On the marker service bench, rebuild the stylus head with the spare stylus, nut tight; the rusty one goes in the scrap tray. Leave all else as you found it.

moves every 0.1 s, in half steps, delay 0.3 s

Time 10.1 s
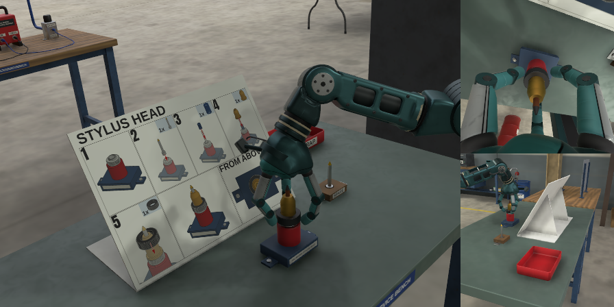C526 R522623448500600500593500536049t500467653i529516652m471517652e603580451

R501500501501394499500t500512495i482489492m516491493
R499500501499388499500t500517492i477487489m520488490
R499498501497388500500t500508498i491495497m509495497
R500498500497390500500t500499501i502501501m499501501
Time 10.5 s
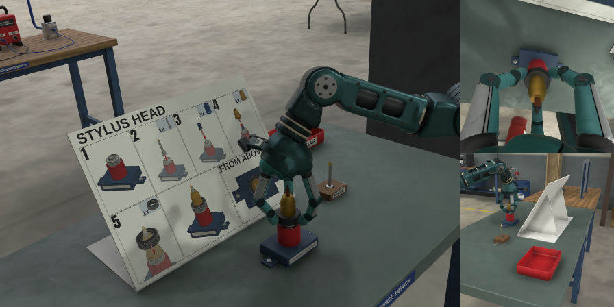C526 R522623448500600501588500547042t500471653i526515652m474515652e602579451

R500498500497420500500t500498501i503502501m498501501
R500498500497464500500t500497500i504502500m497502500
R500500500500518500500t500497500i503502500
R501500501501568499500t500496500i504502500m496502500
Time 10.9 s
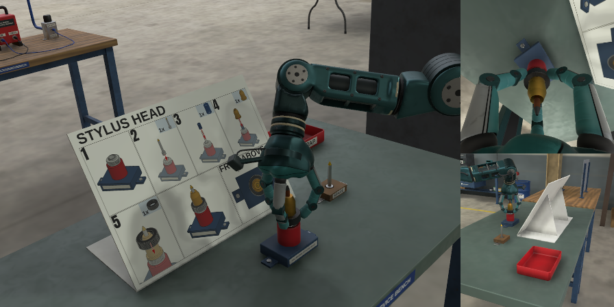C526 R522623448500600500518500598042t500471653i525514652m474515652e590563457

R503500500501600499500t500494500i504503500m495503500
R503498500500610500500m497502500
R501500499499612501500t500505500i496497500m504498500
R500502497500612500500t500505500i496498500
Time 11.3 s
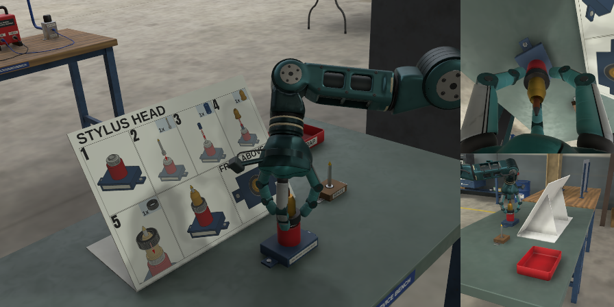C526 R522623448500600500533500594048t500468653i528516652m472516652e593568456

R499500499500588500500t500505500i496498500m504498500
R499498499501542501500t500505500i496497500m504498500
R500500500501486501500m504498500
R501502501500432500500t500501500i499499500m501500500
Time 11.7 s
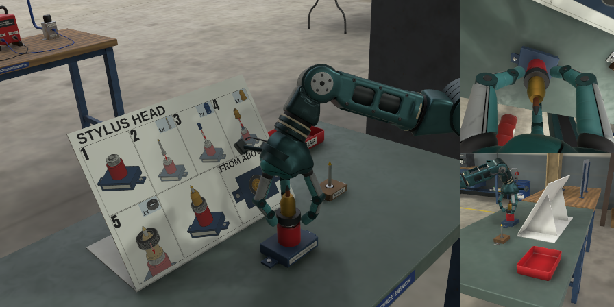C526 R522623448501600499595500532046t500469653i527516652m472516652e603581450

R501500501501398499500t500508497i489494495m510494496
R500500500500388500500t500516493i480489490m519489491
R500500500499388499500t500508497i491495496m510494496
R500498500499390499500t500499501i502501501m499501501
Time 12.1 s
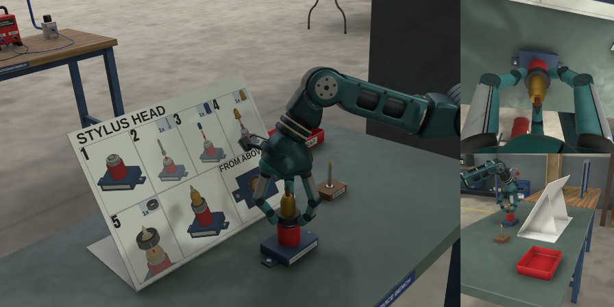C526 R522623448500600500590500543042t500471653i526515653m474515653e602580451

R500498500497412500500t500498501i503502501m498501501
R500498500497454500500t500497501i503502501m497501501
R500498500500506500500t500497500i503502501m498501500
R501500501500560500500t500497500i503502501m497502500
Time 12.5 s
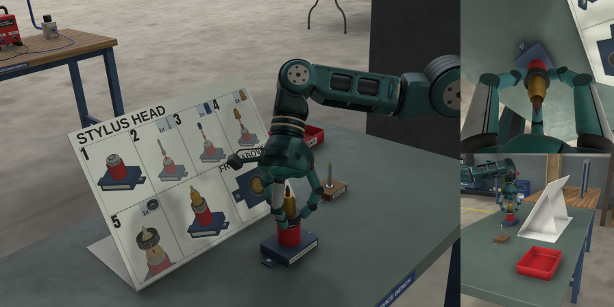C526 R522623448500600501530499595041t500471652i524514652m475515652e593568456

R501500501500596500500t500494500i505503500m494503500
R503500500500610500500m496502500
R501500499500612500500t500507499i494497499m505497499
R500500497500612500500t500507499i495497499m505497499
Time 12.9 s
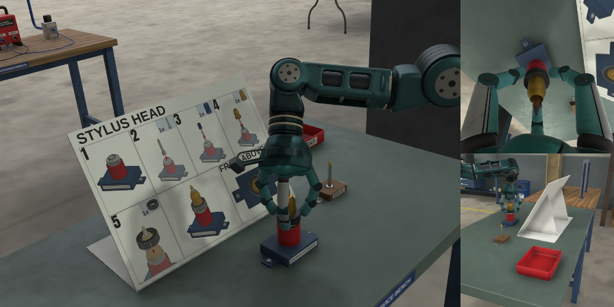C526 R522623448500600500529500596048t500468653i528516653m472516653e593568456

R499500499501594501500t500507500i495497500m505497500
R500500497501552501500t500501500i496498500m504498500
R501500499500498500500m504498500
R500500500500442500500t500508497i491495497m509495497
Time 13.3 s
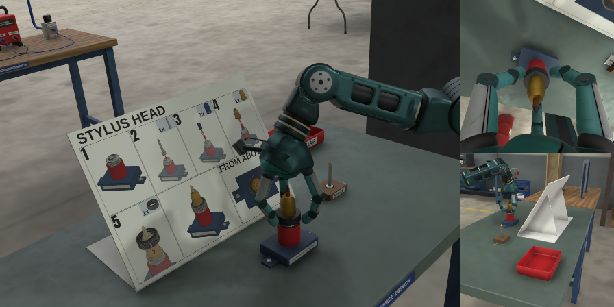C526 R522623448501600500590500543046t500469653i527516652m472516652e602579451

R500500503500404500500t500517493i480489490m519489491
R499500501500390500500t500521491i477487487m522487488
R499498501500386500500t500512496i486492494m513492494
R499498501499388499500t500501500i499499500m502499500
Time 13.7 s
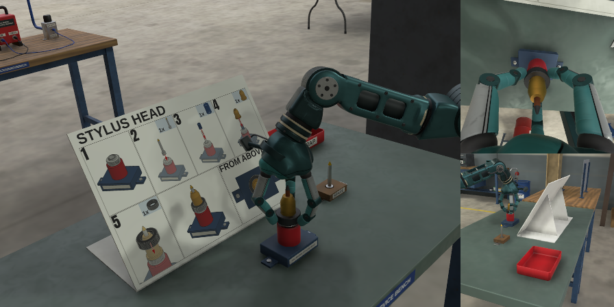C526 R522623448500600500592500540042t500470653i525514653m475515653e603580451

R500498500497404500500t500498501i502501501m498501501
R500498500497446500500t500497501i503501501
R500498500499496499500t500497500i503501500m498501500
R500500500501550499500t500497500i503502500m498501500
